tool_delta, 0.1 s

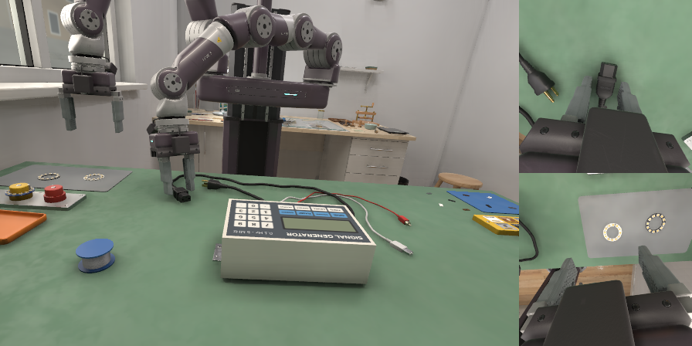R -383 131 648, 0 100 0, -99 0 -16, 94. L -164 241 574, 13 98 -16, -79 1 -61, 41. Camera 266, 3 32 95, 100 -8 0

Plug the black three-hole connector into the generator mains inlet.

R500500500500500500500 L498500508499500500500
